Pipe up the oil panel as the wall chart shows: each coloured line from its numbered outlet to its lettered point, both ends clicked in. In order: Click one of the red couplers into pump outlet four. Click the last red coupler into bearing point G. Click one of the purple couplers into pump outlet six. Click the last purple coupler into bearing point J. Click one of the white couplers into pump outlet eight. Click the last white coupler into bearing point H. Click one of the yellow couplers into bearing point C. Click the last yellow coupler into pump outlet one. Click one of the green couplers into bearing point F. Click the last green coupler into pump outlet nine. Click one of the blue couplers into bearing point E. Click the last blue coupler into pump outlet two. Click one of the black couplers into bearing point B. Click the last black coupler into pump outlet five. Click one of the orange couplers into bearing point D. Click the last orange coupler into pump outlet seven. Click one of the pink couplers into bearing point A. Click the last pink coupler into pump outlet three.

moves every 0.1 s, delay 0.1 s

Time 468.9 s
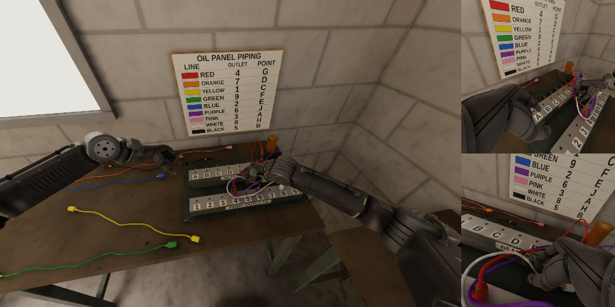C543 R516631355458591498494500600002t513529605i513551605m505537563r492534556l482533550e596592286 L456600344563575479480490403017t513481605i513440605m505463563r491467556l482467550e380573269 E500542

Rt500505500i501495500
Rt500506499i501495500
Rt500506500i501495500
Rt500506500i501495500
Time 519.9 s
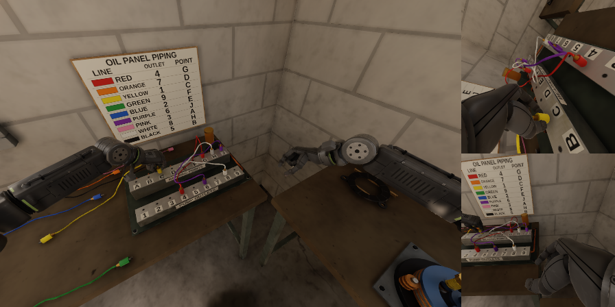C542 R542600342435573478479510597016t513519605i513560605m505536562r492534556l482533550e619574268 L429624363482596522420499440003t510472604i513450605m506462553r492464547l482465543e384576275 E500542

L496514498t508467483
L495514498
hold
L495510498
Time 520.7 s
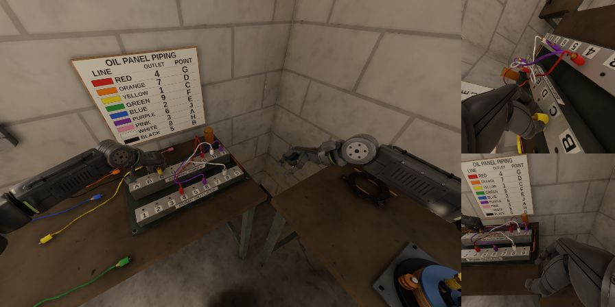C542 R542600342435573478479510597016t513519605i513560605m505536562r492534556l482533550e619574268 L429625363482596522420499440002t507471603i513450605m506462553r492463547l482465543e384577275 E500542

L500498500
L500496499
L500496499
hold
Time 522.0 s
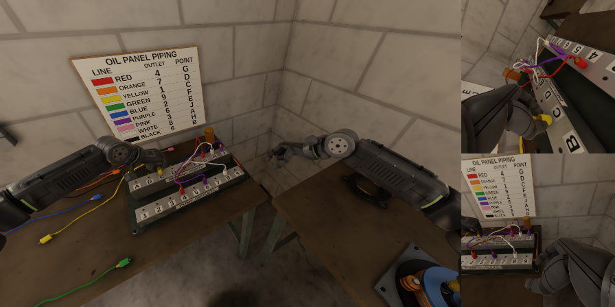C543 R530601352436573479477508597016t513519605i513560605m505536562r492534556l482533550e608579282 L431620361483597519421499439010t512476604i513445605m505464560r492467553l482467548e384575274 E500542

R436498541504500499500e445503548 L512460484488486483500t500503500i499497500r500500502
R434497539505500499500e443499544 L513466482485483478500l500500501
R435499535506501498500 L512472481484482475500i500501500
R439503531507501498500 L510475481483481474500
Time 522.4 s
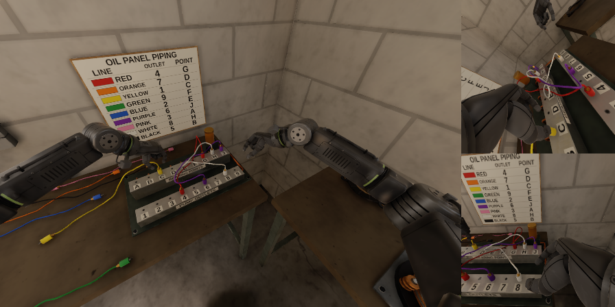C543 R509601366436575481476505597016t513519605i513560605m505536562r492534556l482533550e590580297 L436608355501600504432504426018t513481604i512439605m505464562r492466556l482467550e382572272 E500542

R452512523506501499500 L508477481481480474500
R467518515506501499500 L507478481480480475500e493494489
R483517507 L506481482479481476500e494493491
L504486484480481477500
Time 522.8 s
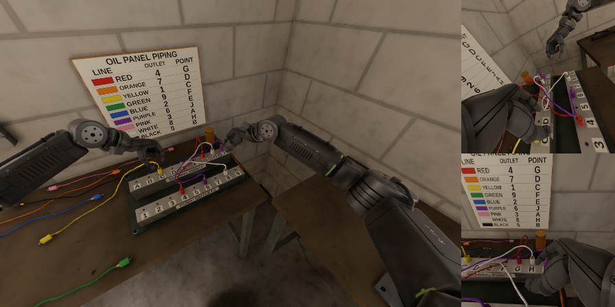C543 R494605374437577486477499597016t513519605i513560605m505536562r492534556l482533550e578581302 L439600349531594487453504412017t513481604i512440605m505464562r492466556l482467550e380570268 E500542

L502498487483483478500
L501510491487485481500
L500512494492490487500
hold
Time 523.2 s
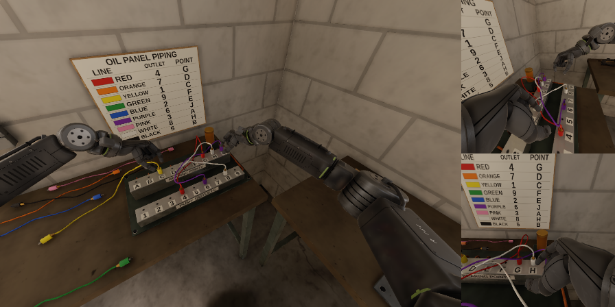C543 R493607375437577487477498597016t513519605i513560605m505536562r492534556l482533550e577582303 L440599345556580479470496405017t513481604i513440605m505464562r492466556l482467550e377570263 E500542

hold
hold
L502499499500500500500
hold
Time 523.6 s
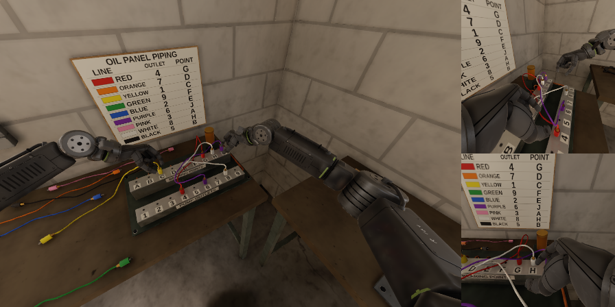C543 R493607375438577487477498597016t513519605i513560605m505536562r492534556l482533550e577582302 L441600344560577479473494404017t513481604i513440605m505464562r492466556l482467550e377570263 E500542

hold
hold
R503499499
L502499498
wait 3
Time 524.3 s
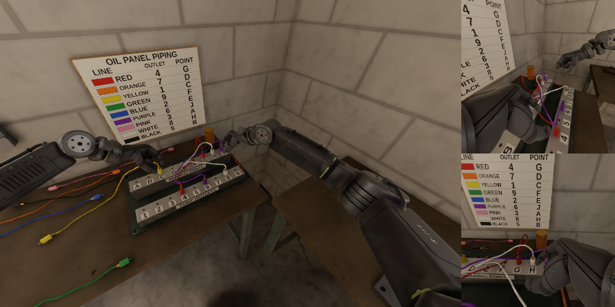C543 R493607375437577487477498597016t513519605i513560605m505536562r492534556l482533550e577582302 L441600344560577479473495404017t513481604i512440605m505464562r492466556l482467550e377570263 E500542

hold
B500502505
B499505515
B498510527
B496515539
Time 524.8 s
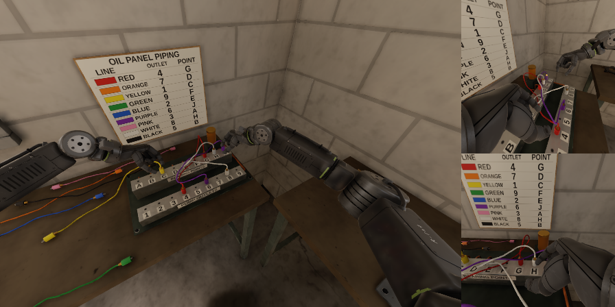C543 R493607375437577487477498597016t513519605i513560605m505536562r492534556l482533550e575582303 L440600344559578479473494404017t513481604i513440605m505464562r492466556l482467550e375570261 E500542

B495519550
B494523559
B494525567
B493527572
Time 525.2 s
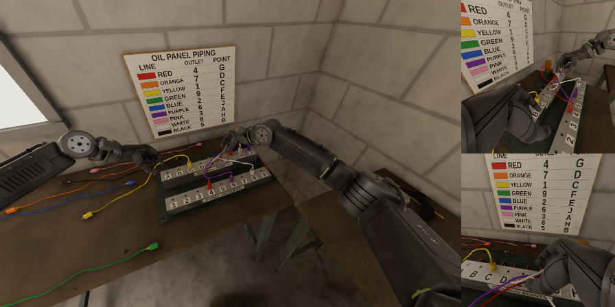C543 R493607375437577487477498597016t513519605i513560605m505536562r492534556l482533550e573582304 L441600344560578479473494404017t513481604i513440605m505464562r492466556l482467550e374570259 E500542

B492528576
B492530578
B492529578
B493528575
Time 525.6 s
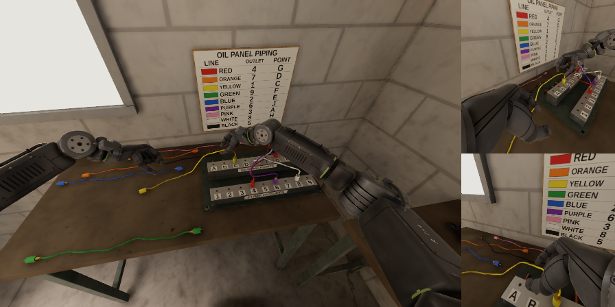C543 R493607375437577487477498597016t513519605i513560605m505536562r492534556l482533550e577582302 L441600344560577479473494404017t513481604i513440605m505464562r492466556l482467550e377570262 E500542

B493526571
B494524564
B495521556
L502499499 B496518546
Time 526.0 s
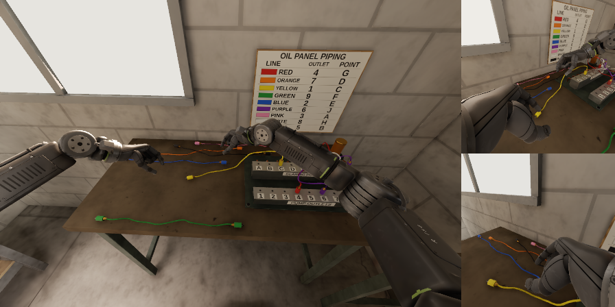C543 R494607375438577487477498597016t513519605i513560605m505536562r492534556l482533550e575582304 L441600344560577479473495404017t513481604i513440605m505464562r492466556l482467550e376570260 E500542

B497513535
B498509523
B499504511
hold
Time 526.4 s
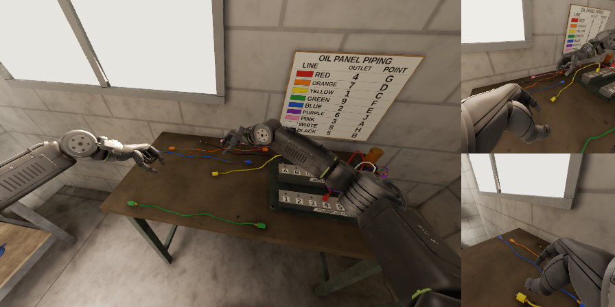C542 R494607375438577487477498597016t513519605i513560605m505536562r492534556l482533550e578582303 L441601344560577479473495404017t513481604i512440605m505464562r492466556l482467550e378570263 E500542

hold
hold
hold
hold
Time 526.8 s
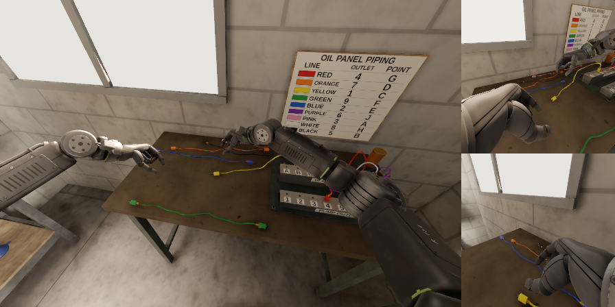C543 R493607375437577487477498597016t513519605i513560605m505536562r492534556l482533550e577582302 L441600344560577479473494404017t513481604i512440605m505464562r492466556l482467550e377570263 E500542

hold
hold
hold
R504516500
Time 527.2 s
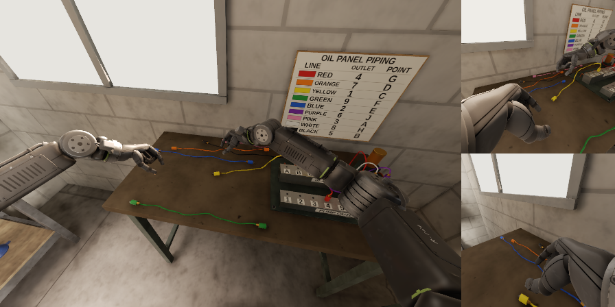C543 R493607375437577487477498597016t513519605i513560605m505536562r492534556l482533550e577582302 L441601344560577479473495404017t513481604i513440605m505464562r492466556l482467550e377570263 E500542

R506533501499501499500
R508548501
R508553502499502499500
R504548500
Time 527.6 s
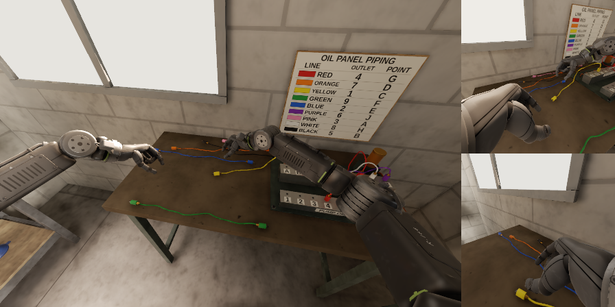C543 R495618376438577487478499598016t513519605i513560605m505536562r492534556l482533550e576588301 L441601344560577479473495404017t513481604i513440605m505464562r492466556l482467550e377570263 E500542

R500539499
R495527498
R494518497
R496510498
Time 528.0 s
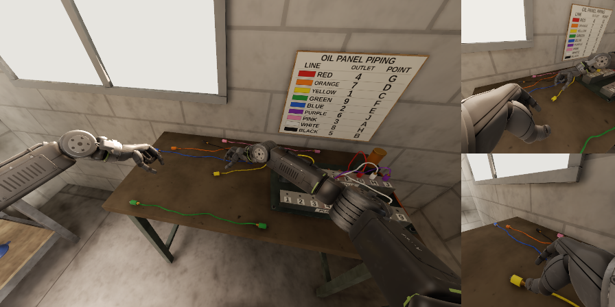C543 R494631376438577487479499598016t513519605i513560605m505536562r492534556l482533550e573592299 L441601344560577479473495404017t513481604i512440605m505464562r492466556l482467550e377570263 E500542

R498504498
hold
hold
hold
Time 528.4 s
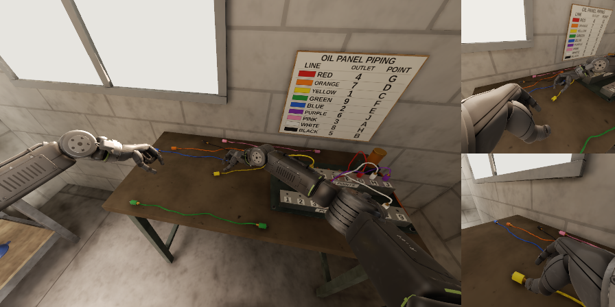C543 R493633376438578487479499598016t513519605i513560605m505536562r492534556l482533550e572593299 L441601344560577479473495404017t513481604i513440605m505464562r492466556l482467550e377570263 E500542

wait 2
R493507496499505499500t500503500i500496500
R486515493499509499500t500505499i500496499r500500499
R482520492499509500500t500502500i500499500r500500499e488508499
R484521493t500502500i500499500
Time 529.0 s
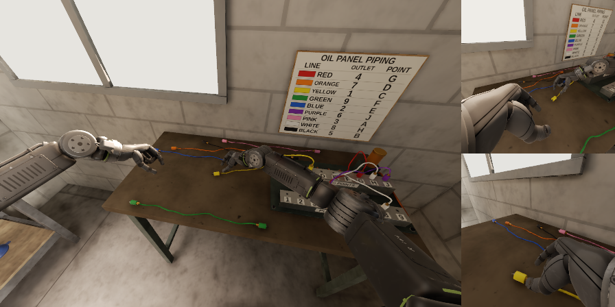C543 R490636375438578490485500599012t513522604i513557605m505536562r492534555l482533550e570595299 L441601344560577479473495404017t513481604i513440605m505464562r492466556l482467550e377570263 E500542

R489518496t500505499i500495499m500500499r500500499l500500499
R494515497t499500500i500501500m500500501r500500501l501500500
R497509498t500504499i500497499m500501500r500501500l500500499
Rt500498501i500501501m500500501r500500501l500500501
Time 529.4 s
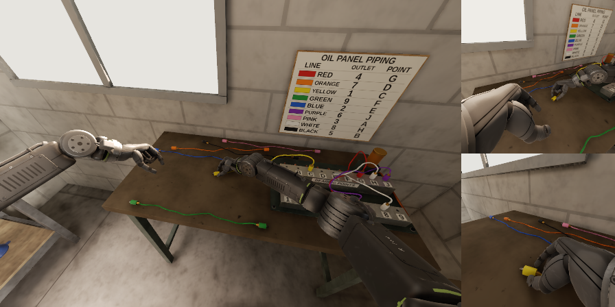C543 R487641374437578492488501599009t513525604i513556605m505536562r492534555l482533550e567596298 L441600344560577479473495404017t513481604i513440605m505464562r492466556l482467550e377570263 E500542

Rt499497501
Rt499500500i500499500
Rt500505499i501494499m500500498r500500498l500500498
Rm500500497l501500498
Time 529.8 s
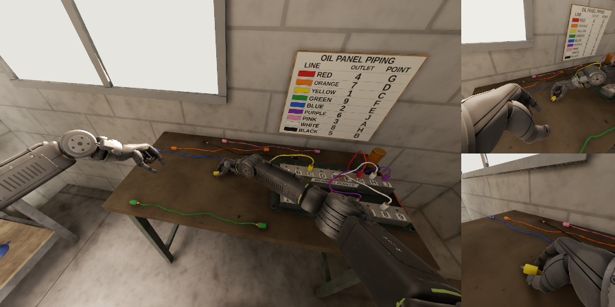C542 R486642374437578492488500599007t514525604i513555605m505536562r492534556l482533550e566597299 L441600344560577479473495404017t513481604i513440605m505464562r492466556l482467550e377570263 E500542

Rt500510498i501492498r500500497l501500498
Rt499510497i500493497m500500497l501500498
Rt499511497i500492497r500500498
Rt499510497i501491497m500500497r500500498l500500498
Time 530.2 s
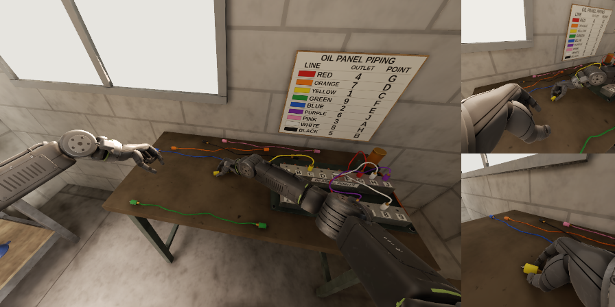C542 R486642374437578492488500599003t514528604i513552604m506536559r492534553l483533547e566597299 L441600344560577479473495404017t513481604i513440605m505464562r492466556l482467550e377570263 E500542

Rr500500498l500500498
hold
Rm500500497r500500498l500500498
hold
R502499499500500499500
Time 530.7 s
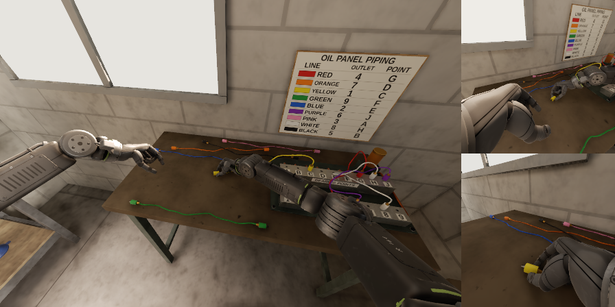C542 R486642374437578492488500599003t514528604i513552604m506536555r492533550l482533545e566597299 L441600344560577479473495404017t513481604i512440605m505464562r492466556l482467550e377570263 E500542

R504486498501497494500t499508497i501493498m500501499r500501498l500501499
R507469497503493489500t499507498m500501499
R512452495505488486500t500505499i501494499m500501499
R518444491506485485500t500504499i500495499r500501500l500501500
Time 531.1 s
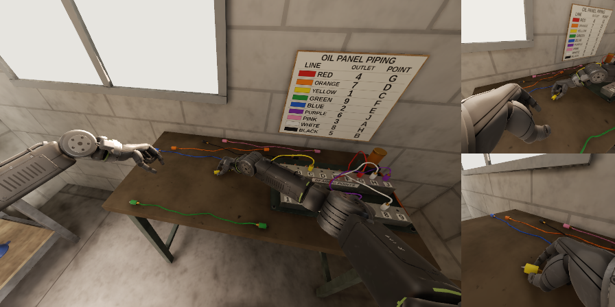C543 R488636373444582491484500599004t513528604i513553604m506537553r492534548l482534543e569592300 L441600344560577479473494404017t513481604i513440605m505464562r492466556l482467550e377570263 E500542

R525441488507483485500t500505499e528463508
R530440485509482486500t501507498i501493498r499501500e532462505
R534442483510482487500t500508498r499501499
R537444481510481488500l500500499
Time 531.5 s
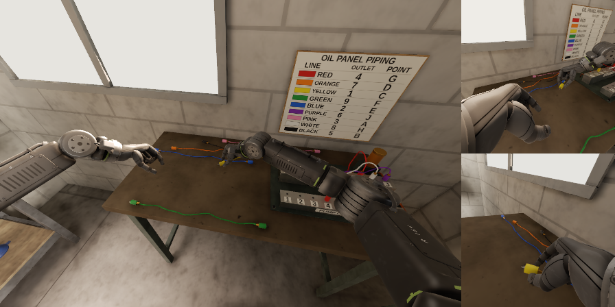C543 R496618370460591490466495594004t513528604i513553605m506538553r492535548l482535543e580580302 L441601344560577479473495404017t513481604i513440605m505464562r492466556l482467550e377570263 E500542

R540450480511482488500r500501499
R543456481511482487500
R546467481512484486500
R549476482513486485500
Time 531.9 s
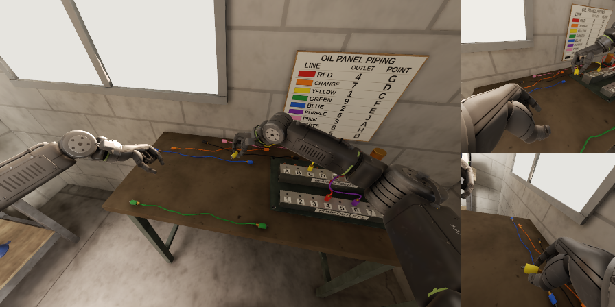C543 R507604365474596495449490585004t513529604i513553605m506538553r491536547l482535543e589574300 L441601344560577479473495404017t513481604i513440605m505464562r492466556l482467550e377570263 E500542

R551489483513488484500
R551498484514490483500
R549507484514492482500t502507498e532492474
R546512483515493482500
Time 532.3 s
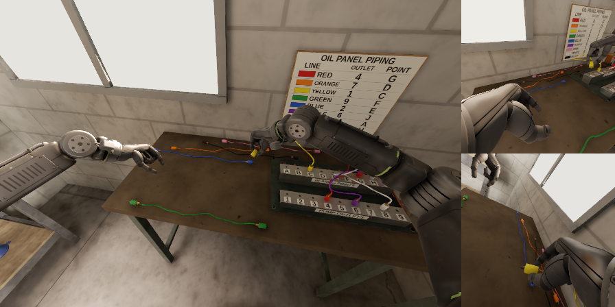C543 R526599360494599510434488574004t513529604i513553605m506538553r491536547l482535543e604569290 L441601344560577479473495404017t513481604i513440605m505464562r492466556l482467550e377570263 E500542

R542515480515495481500
R537516477515496481500
R531517473515497481500
R526518471515497481500
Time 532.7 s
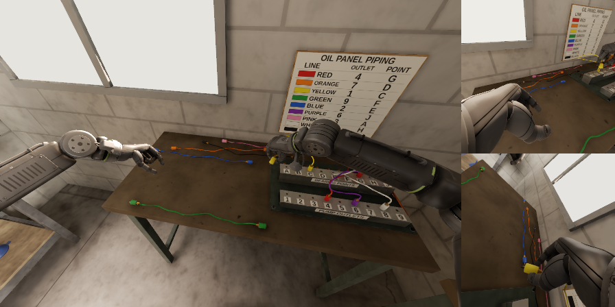C542 R541604354514595528427491568004t514528604i513553605m506538553r491536547l482535543e613568280 L441601344560577479473495404017t513481604i513440605m505464562r492466556l482467550e377570263 E500542

R521520470515497482500
R518522471515496482500
R514526475516495483500
R511528479516494484500
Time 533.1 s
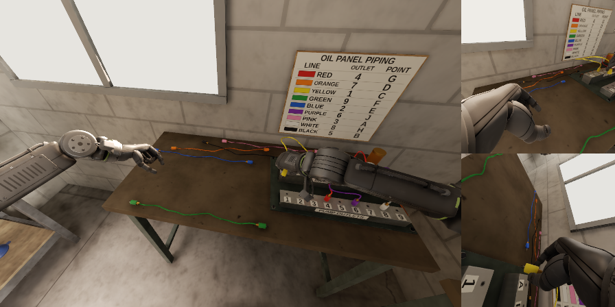C542 R548609346529586542424494565004t514528604i513553605m506538553r491536547l482535543e617570274 L441601344560577479473495404017t513481604i512440605m505464562r492466556l482467550e377570263 E500542

R508529484516494486500
R505528488515493488500t500506498i500494498
R503524492512494491500t501503499i500497499m500500501r500500501l501500501
R501519495509495494500m500500502r500499502l501500502
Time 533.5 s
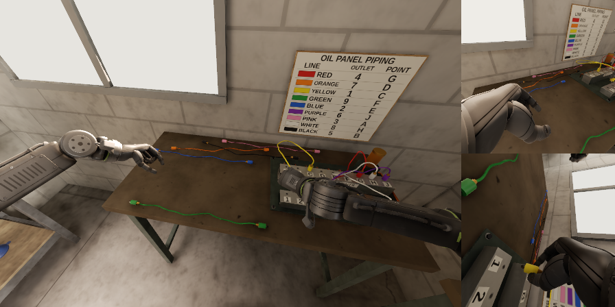C542 R551620341540569561418496557004t514528604i513553605m506538553r491536547l482535543e619576268 L441601345560577479473495404017t513481604i513440605m505464562r492466556l482467550e377570263 E500542

R501511497m500499503r500499503
R500505498503498498500t500503499m500499503l500499502
R500502499501499499500
R500500499
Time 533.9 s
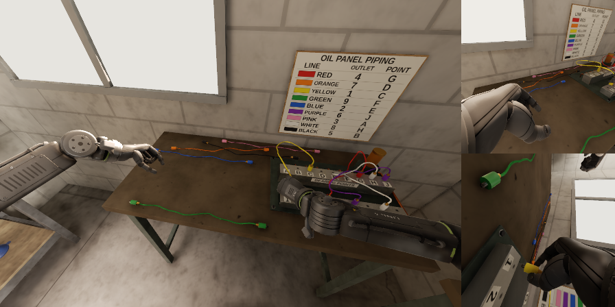C542 R551623340540563567416496554004t514528604i513553605m506537556r492535550l482534545e619578266 L441601345560577479473495404017t513481604i513440605m505464562r492466556l482467550e377570263 E500542

hold
hold
hold
R501502500498500498500
R502505501496500496500
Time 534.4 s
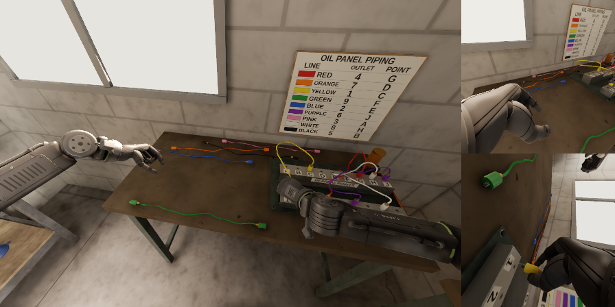C542 R551624340540563566416497554004t514528604i513553605m506536556r491535550l482534545e619578267 L441601345560577479473495404017t513481604i513440605m505464562r492466556l482467550e377570263 E500542

R502507502495500495500
R502507503495500495500
R502507502496500496500
R501506501
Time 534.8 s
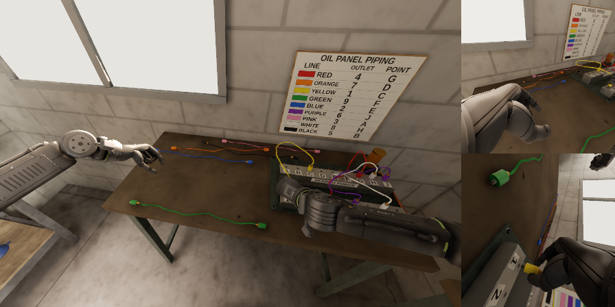C542 R552626341544564563416505554004t514528604i513553605m506536556r491535550l482534545e618578269 L441601345560577479473494404017t513481604i513440605m505464562r492466556l482467550e377570263 E500542

R501505500
R501504500499500500500
R501502500494501503500
R501500500489501507500e501489504
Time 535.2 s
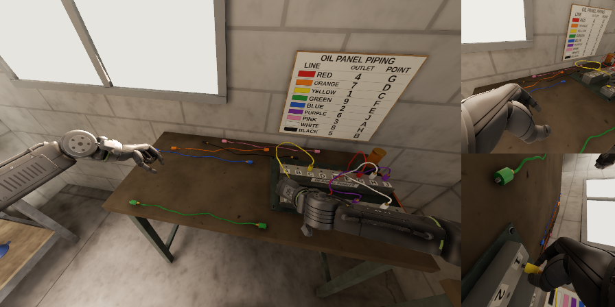C542 R552628341544566561416507554004t513528604i513553605m506536556r491535550l482534545e617578270 L441601345560577479473495404017t513481604i513440605m505464562r492466556l482467550e377570263 E500542

R501499501485501510500
R501498501484501511500
R502498501483502511500
R502497501483502511500
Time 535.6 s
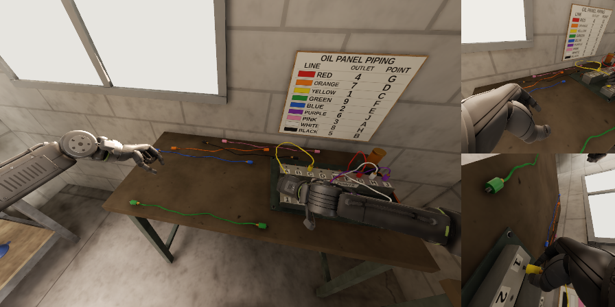C542 R552628341537580547416507554004t513528604i513553605m506536556r491535550l482534545e618574271 L441601345560577479473495404017t513481604i512440605m505464562r492466556l482467550e377570263 E500542

R502498501483502511500
R501498501483501512500t500504499
R501498501483501512500
R501498501484501511500
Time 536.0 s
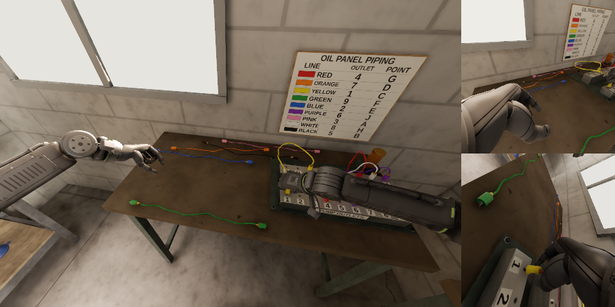C542 R552628342526592530416507554004t513528604i513553605m506536556r491535550l482534545e618571272 L441601344560577479473495404017t513481604i513440605m505464562r492466556l482467550e377570263 E500542

R501498500489501508500
hold
hold
R500499499499500500500
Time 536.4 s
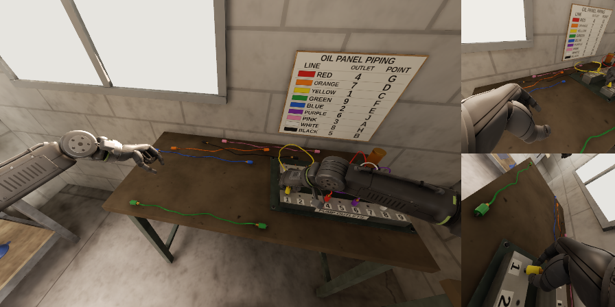C542 R552628342520596520416506554004t513528604i513553605m506536556r491535550l482534545e618570272 L441601344560577479473494404017t513481604i513440605m505464562r492466556l482467550e377570263 E500542

hold
hold
hold
hold
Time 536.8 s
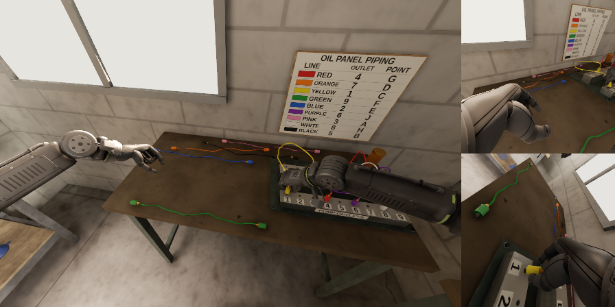C542 R552628342520596520416507554004t513528604i513553605m506536556r491535550l482534545e618570272 L441601344560577479473494404017t513481604i512440605m505464562r492466556l482467550e377570263 E500542

hold
hold
R500496499
R500492499
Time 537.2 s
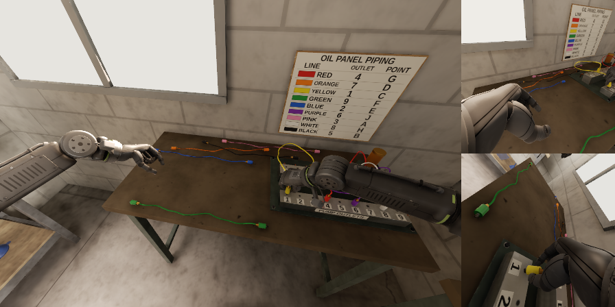C542 R552628342520596520416507554004t513528604i513553605m506536556r491535550l482534545e618570273 L441601344560577479473495404017t513481604i513440605m505464562r492466556l482467550e377570263 E500542

R500489499
R500488499
R500491499
hold
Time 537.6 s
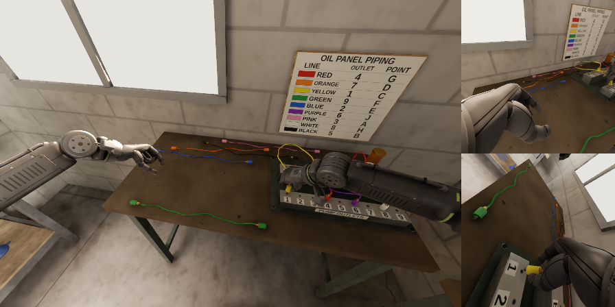C542 R552624342520596520416507554004t513528604i513553605m506536556r491535550l482534545e618568272 L441601344560577479473495404017t513481604i512440605m505464562r492466556l482467550e377570263 E500542

R501498499
hold
hold
hold
hold
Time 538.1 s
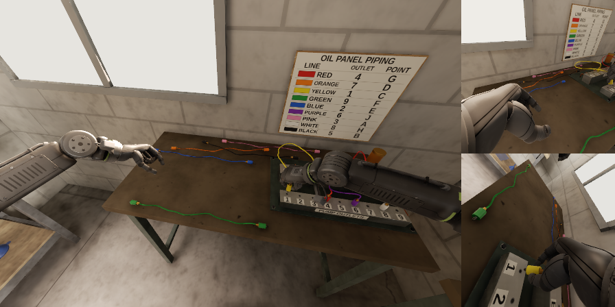C542 R552624342520596520416507554004t513528604i513553605m506536556r491535550l482534545e618568272 L441601344560577479473494404017t513481604i512440605m505464562r492466556l482467550e377570263 E500542

hold
hold
hold
R499499499
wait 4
R500502498505500499500
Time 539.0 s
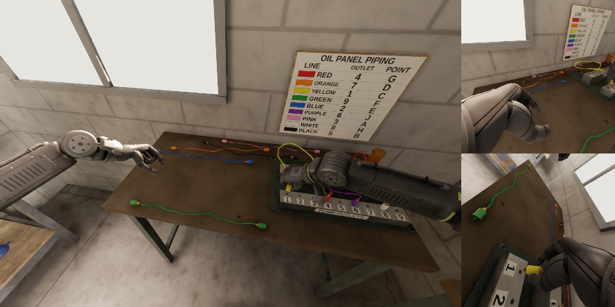C542 R552624342520596520416507554004t513528604i513553605m506537556r491535550l482534545e618568272 L441601344560577479473495404017t513481604i512440605m505464562r492466556l482467550e377570263 E500542

R500504497509500497500
R500505496513499496500
R500504496514499496500
R499504496515499496500
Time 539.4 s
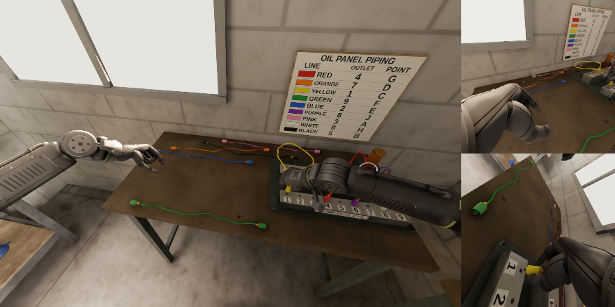C542 R552625341524592531416503554004t513528604i513553605m506536556r491535550l482534545e619570270 L441601344560577479473495404017t513481604i513440605m505464562r492466556l482467550e377570263 E500542

R500505496514500496500
R499505496514500496500
R499505496514500496500
R500506497510500497500
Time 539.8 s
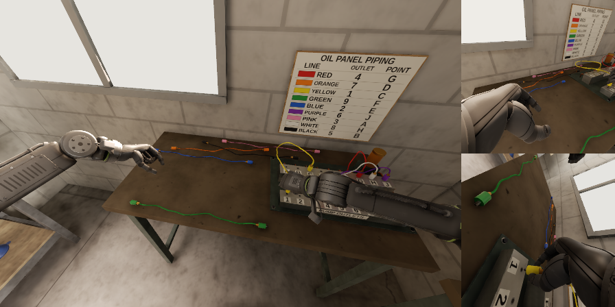C542 R552627341528584546416498554004t513528604i513553605m506537556r491535550l482534545e620573267 L441601345560577479473494404017t513481604i513440605m505464562r492466556l482467550e377570263 E500542

R500506498
R500505499
R500504500500500500500
R501502500495500503500
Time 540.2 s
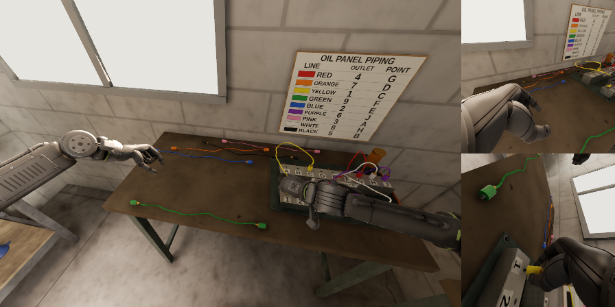C542 R552629341529582550416497554004t512528604i513553605m506537556r491535550l482534545e620575267 L441601345560577479473495404017t513481604i513440605m505464562r492466556l482467550e377570263 E500542

R501501500490500506500
R502500501486500509500
R502499501484499510500
R502499501484499511500e500487506
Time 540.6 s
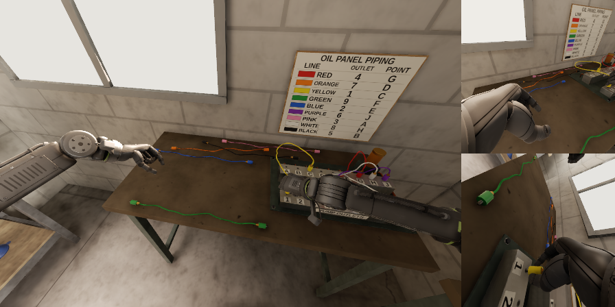C542 R552629341522590538416498554004t512528604i513553605m506537556r491535550l482534545e620572268 L441601345560577479473495404017t513481604i513440605m505464562r492466556l482467550e377570263 E500542

R502499501485499510500
R501499501489500508500
hold
hold
